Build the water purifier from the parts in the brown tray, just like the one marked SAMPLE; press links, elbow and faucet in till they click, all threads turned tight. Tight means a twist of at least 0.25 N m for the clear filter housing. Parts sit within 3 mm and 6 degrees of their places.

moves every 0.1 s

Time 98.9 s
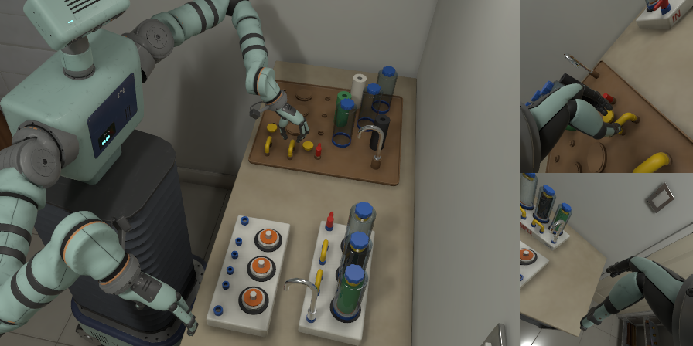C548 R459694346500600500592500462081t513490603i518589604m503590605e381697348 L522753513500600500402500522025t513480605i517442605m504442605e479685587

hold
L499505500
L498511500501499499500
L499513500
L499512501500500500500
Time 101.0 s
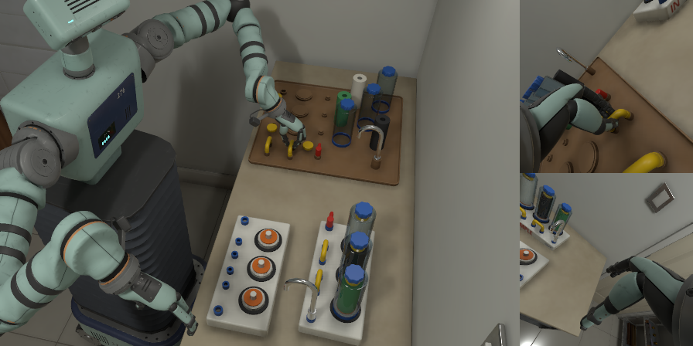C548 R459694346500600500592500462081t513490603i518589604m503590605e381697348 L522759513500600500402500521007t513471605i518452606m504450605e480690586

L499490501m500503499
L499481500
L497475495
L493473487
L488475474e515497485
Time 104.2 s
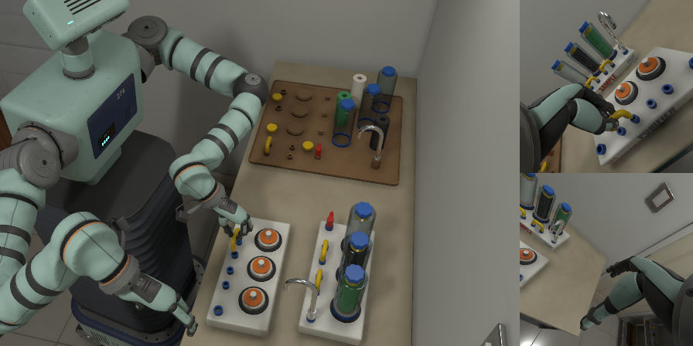C548 R459694346500600500592500462081t513490603i518589604m503590605e381697348 L484745422500600500402500521007t513471605i519453605m504451605e493695495

hold
hold
hold
hold
hold
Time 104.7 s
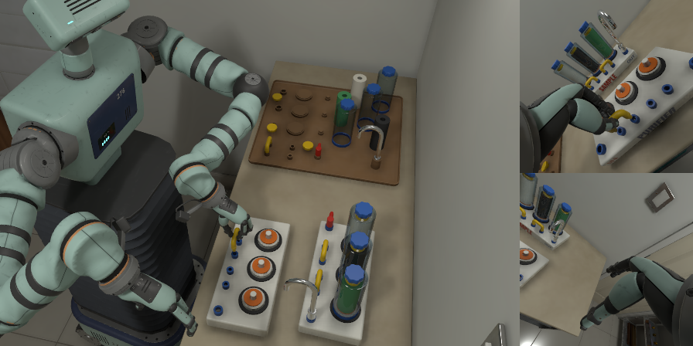C548 R459694346500600500592500462081t513490603i518589604m503590605e381697348 L484745422500600500402500521007t513471605i517453606m504451605e493695495

L501501502498499501500
L502502503497499502500
L501502503
L499503502
L499503501499500500500
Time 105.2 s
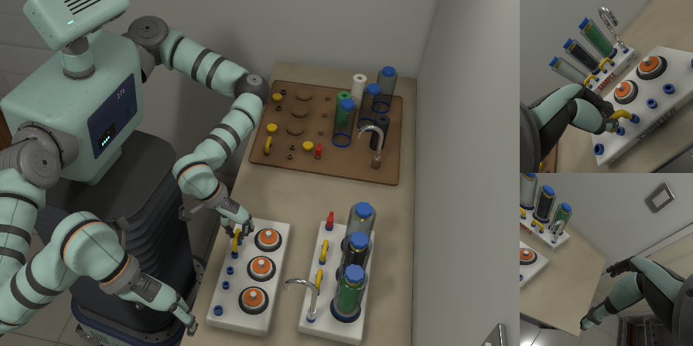C548 R459694346500600500592500462081t513490603i518589604m503590605e381697348 L485747423498600498402499521007t513471605i517453606m504451605e493697497

L499502501
L499503501
L499505501
L499506501
L500506502
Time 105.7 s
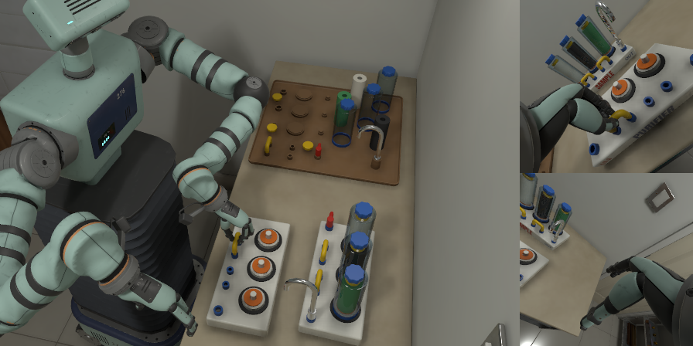C548 R459694346500600500592500462081t513490603i518589604m503590605e381697348 L484750422498600497402499521007t513471605i517453606m504451605e493700497

L500503502
hold
Lt500490497i500510496
hold
Lt500492498i500507497m500501499
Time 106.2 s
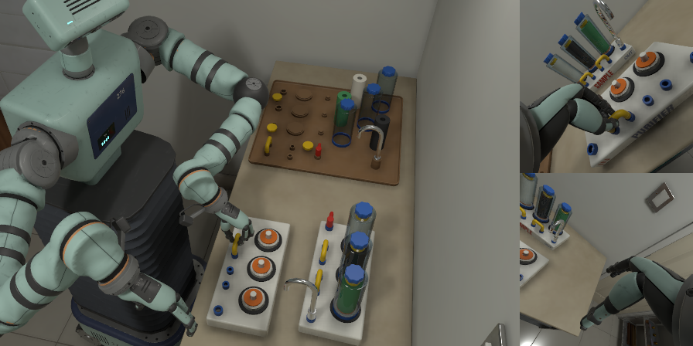C548 R459694346500600500592500462081t513490603i518589604m503590605e381697348 L485751422498600497402499521007t513472605i517453606m504452605e493700497

Lt500497500i500502500m500501500
Lt501500500i499499500m500499500
Lt500501500i499498500m500498500
Lt500502500i499498500m500497500
Lt500502499i500498500m500497500
Lt500503499i500497500m500497500
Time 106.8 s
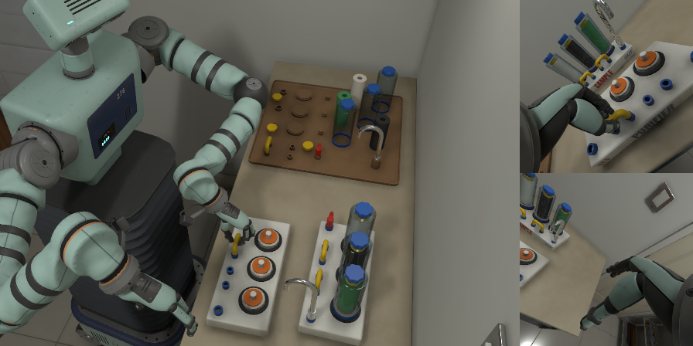C548 R459694346500600500592500462081t513490603i518589604m503590605e381697348 L485751423498600497402499521013t513475605i517450606m503448605e493700497

hold
Lt500501500i500496500
Lt500499500
L499497501i501499499
L498493501502500499500
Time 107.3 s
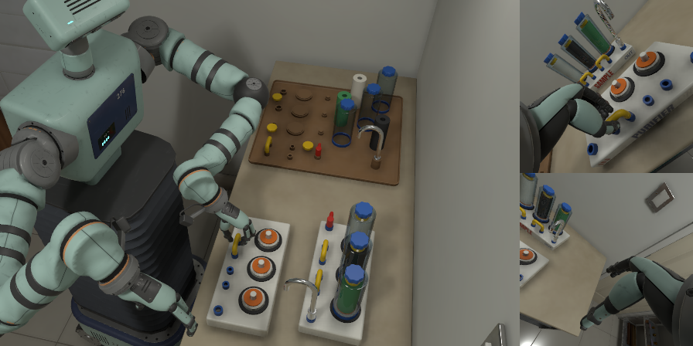C548 R459694346500600500592500462081t513490603i518589604m503590605e381697348 L485750423498600497402499521016t513475604i517446605m503447605e493700497

L497489501503501498500i501500500e498496494
hold
L499496501
hold
Lt499496500i500506500m500505500
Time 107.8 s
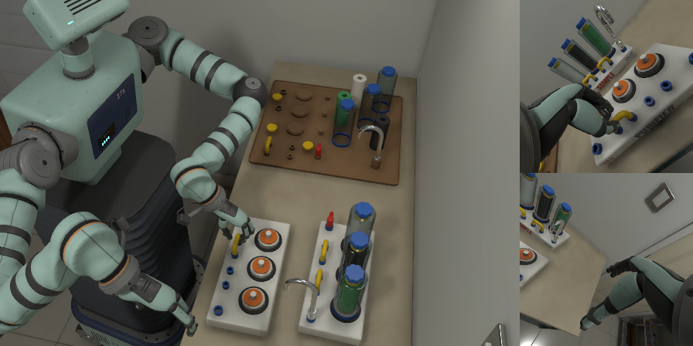C548 R459694346500600500592500462081t513490603i518589604m503590605e381697348 L484748422500600500402500521016t513475604i518446606m503447605e492699496

hold
L499499501t500496500i500506499m500505500
Lt500496500i500507499m500505500
Lt500496500m500505500
Lt500496500i500504500m500505500
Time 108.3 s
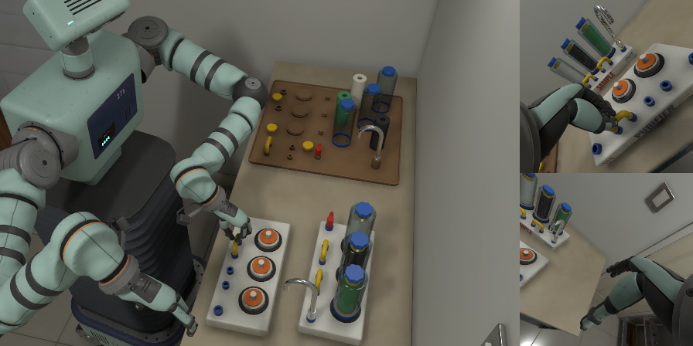C548 R459694346500600500592500462081t513490603i518589604m503590605e381697348 L484748422500600500402500521002t513469604i518455605m503454605e492699496

Lt500496500i500503500m500504500
Lt500496500
L499501502i500501500m500501500
L499505502t501489496i499508497m500504498
L499509501t503474487i498518491m501509495
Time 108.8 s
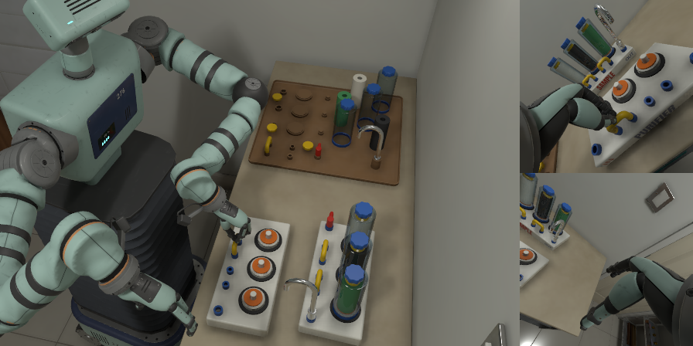C548 R459694346500600500592500462081t513490603i518589604m503590605e381697348 L484749422501600500402501521000t513465604i518458605m504459604e492699496

L498512502t504470483i497521489m501510495
L498513502t504474486i498518491m500508497
Lt503480490i498515493m499505498
L499512502501500501500t502485493i498512494m500502499
Lt502491496i499509496m501500500
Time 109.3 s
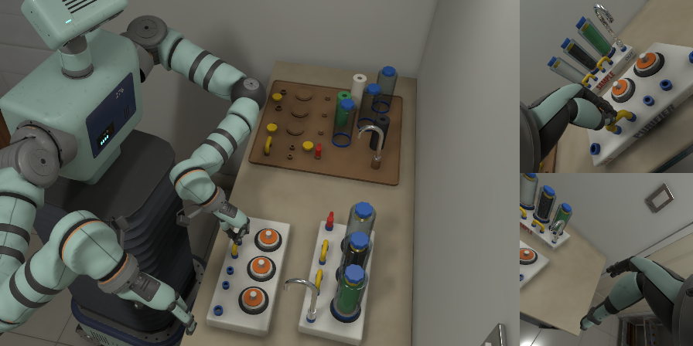C548 R459694346500600500592500462081t513490603i518589604m503590605e382697348 L484749423501600499402501521000t513462603i521458605m503463603e492700496

Lt501496499i497505498m500498501
L499508501t500497499
L500501502
L500497502t501498499i499504498m500497501
Lt501504500i500498500m500492502
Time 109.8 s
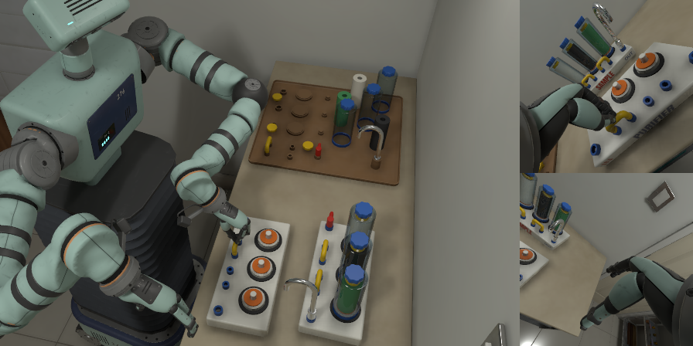C548 R460695345500600500592501462081t513490603i518589604m503590605e381697348 L484749422500600500402500521000t512464604i517457605m504461603e492699496

Lt501510501i500491500m500486502
Lt500512501i500489500m500485502
Lm500488502
Lm500495500
hold
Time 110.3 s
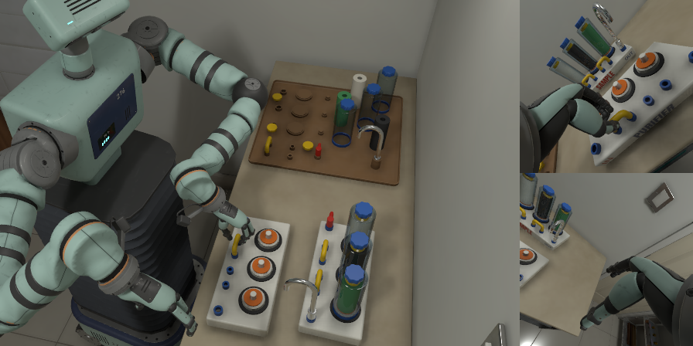C548 R459694346500600500592500462081t513490603i518589604m503590605e381697348 L484749422500600500402500521017t513475604i517446606m504445605e492699496

hold
L499502502
L499508502
L499509501t500495500i500506500m500504500
hold
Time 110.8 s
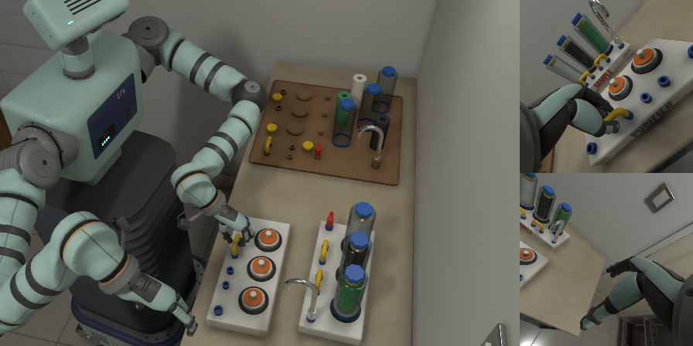C548 R459694346500600500592500462081t513490603i518589604m503590605e381697348 L484752422500600500402500521016t513475604i517447606m504446605e492701496

Lt500495500i500506500m500504500
Lt500495500i500502499m500504500
Lt500501500i500501499m500505500
Lt500497499i500505499m500500499
Lt501491497i500509498m500501499
Lt501485495i499512496m500503498
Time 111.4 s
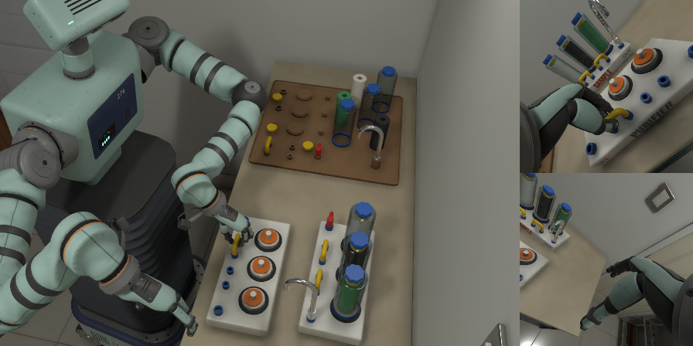C548 R459694346500600500592500462081t513490603i518589604m503590605e381697348 L484752422500600500402500521008t513472605i518451606m503449605e492701496

L499498502t501484494m500504498
L499497502i499512495m500505498
L499496502
L500495502
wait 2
L499497502t501489496i500509497m500503499
Lt500496499i500503499m500501499
L499498502t500501500i500499500m500499500
L499496501t500501500m500499500
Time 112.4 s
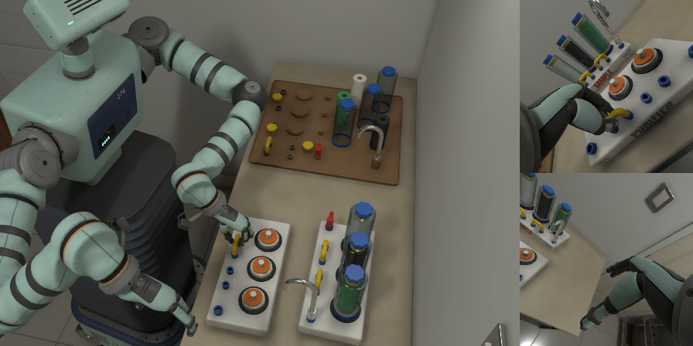C548 R459694346500600500592500462081t513490603i518589604m503590605e381697348 L484752422500600500402500521009t513472605i518450606m503449605e492701496

L499488501t500502500i500498500m500498500
L500479504t500502500i500498500m500498500
L503477517t500505500i500493500m500494500
L506479532t500506500i500493499
L508486543m500496500
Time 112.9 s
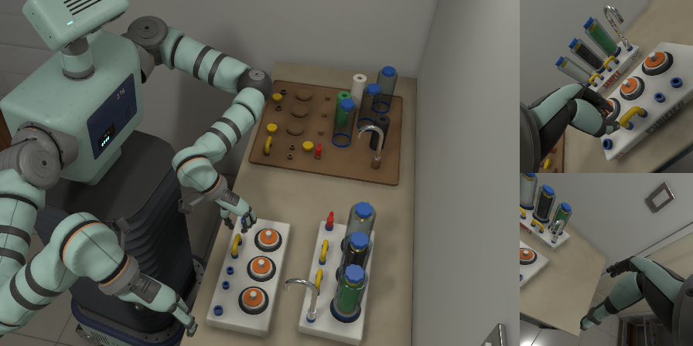C548 R459695345500600500592500462081t513490603i518589604m503590605e381697348 L485743429500600500402500521020t513477605i518444606m503444605e496695502

L510493549e515496543
L510497552e513500547
L510499552e510500550
L511500551e506500552
L510499551e502499554
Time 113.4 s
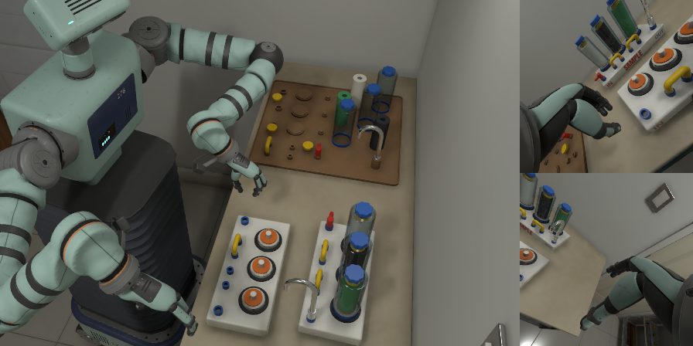C548 R459694346500600500592500462081t513490603i518589604m503590605e381697348 L492742456500600499402501522024t513479605i518442605m503442605e502693528

L510499552e497500556
L510500552
L510500552
L510499550
L507499539
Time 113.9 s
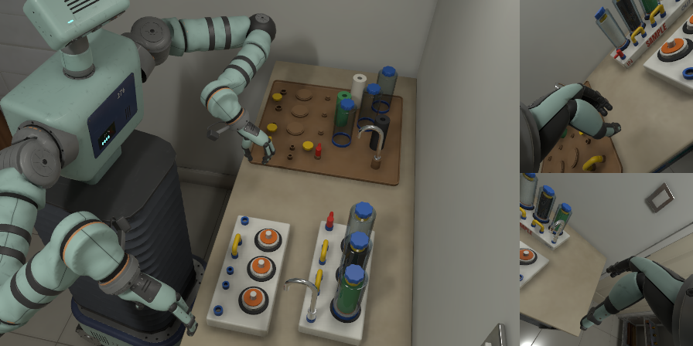C548 R459694346500600500592500462081t513490603i518589604m503590605e381697348 L497742481500600499402500521024t513479605i518442605m503442605e497691560

L505499527
L504499520e485513525
L503499517500501500500e477549524
L503500520e463585519
L506501528e444606508
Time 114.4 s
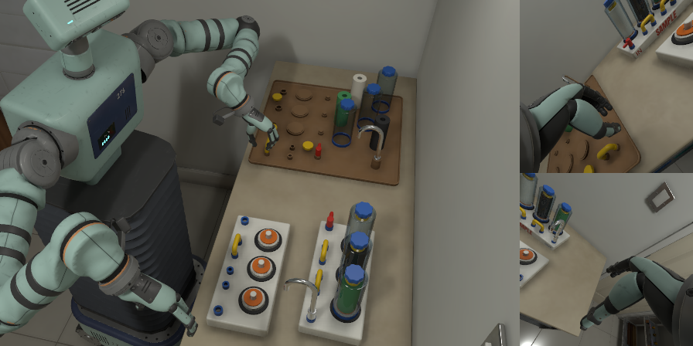C548 R459695346500600500592500462081t513490603i518589604m503590605e381697348 L500741495500600499403500523024t513479605i518442605m503442605e484709575

L508503535e429610488
L507507539501498499500e430584481
L506515541e441544497
L506520535e454517512
L504522521e468509509
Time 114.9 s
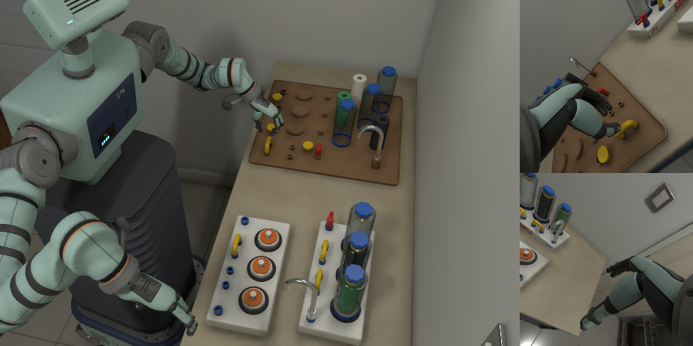C548 R459694346500600500592500462081t513490603i518589604m503590605e381697348 L504746514500600499402500522024t513479605i518442605m503442605e451744575

L502520509e479507502
L500511502
hold
hold
hold
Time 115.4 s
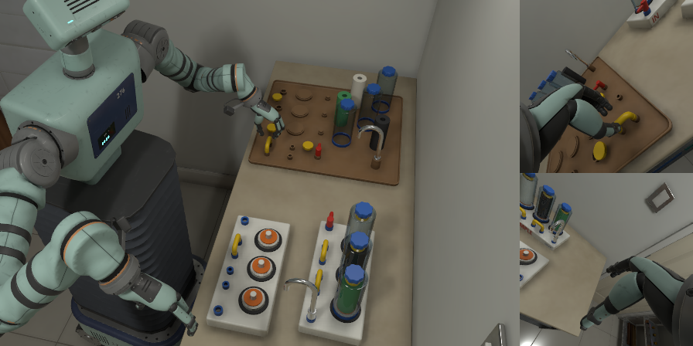C548 R459694346500600500592500462081t513490603i518589604m503590605e381697348 L505753517500600500402500522024t513479605i518442605m503442605e446746576

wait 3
L499499500
hold
hold
L500505500
L500511500
L499512500
